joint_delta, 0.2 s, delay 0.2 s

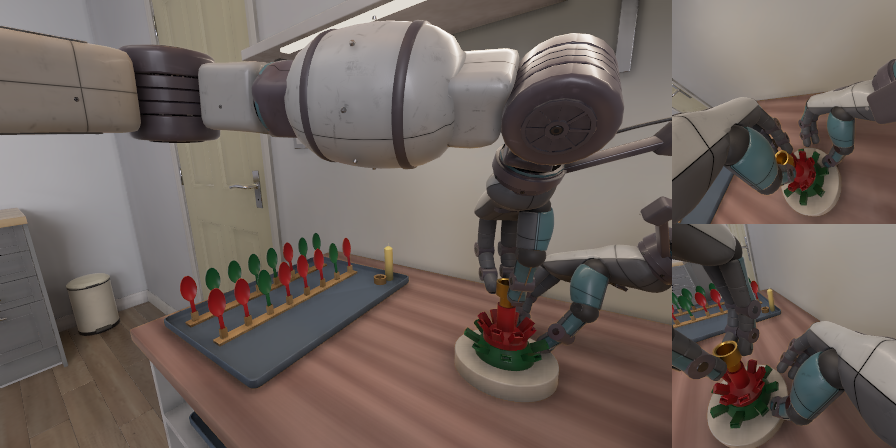R joints 86 22 -45 59 92 -77 -16, 857 -47 42, -44 38 -82, 66 75 -1, 40, tips 22 28 153, 34 88 154, 9 89 154. L joints 121 18 -98 93 57 -99 114, 796 -26 129, 1 0 -100, -77 -64 -1, 16, tips 23 -40 153, 33 -77 154, 8 -76 154. Torso joints 415. Base. Camera 348 -147 323, 70 68 -23, 68 -73 -7

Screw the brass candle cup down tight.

R493500503501502508492501t494500500i500500500m500500500 L508552492554465636323484t499469487i498516494m500513493 T498 B500500500
